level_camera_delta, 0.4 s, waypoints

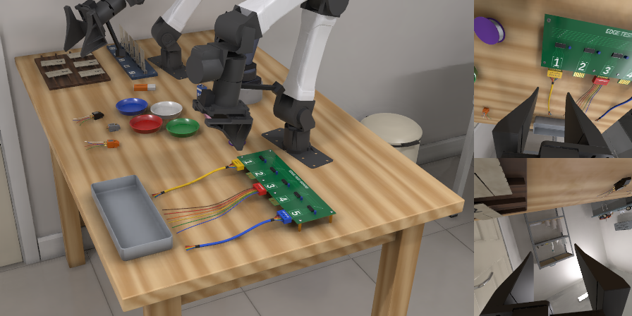R -434 656 1689, -62 34 -71, 74 -6 -67, 75. L 7 679 1235, -16 98 -6, 38 1 -93, 50. Camera 767, 1 51 86, 100 -1 0

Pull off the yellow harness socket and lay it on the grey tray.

L499511501499504499500
